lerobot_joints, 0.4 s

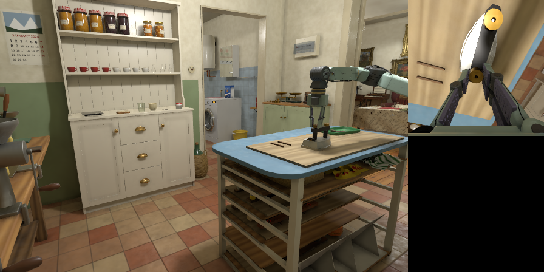R joints 35 112 -90 88 -68 91 158, 762 106 917, 0 -1 -100, -97 26 0, 25. Torso joints 595. Base. Camera 698 1400 1129, 47 -86 -22, -88 -48 -3
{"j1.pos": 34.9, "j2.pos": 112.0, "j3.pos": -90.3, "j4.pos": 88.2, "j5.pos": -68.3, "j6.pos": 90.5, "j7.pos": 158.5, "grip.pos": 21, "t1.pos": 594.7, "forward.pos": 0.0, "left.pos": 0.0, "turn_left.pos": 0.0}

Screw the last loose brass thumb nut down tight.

{"j1.pos": 34.9, "j2.pos": 109.0, "j3.pos": -87.2, "j4.pos": 88.4, "j5.pos": -71.4, "j6.pos": 93.2, "j7.pos": 129.9, "grip.pos": 31, "t1.pos": 595.3, "forward.pos": 0.0, "left.pos": 0.1, "turn_left.pos": 0.0}
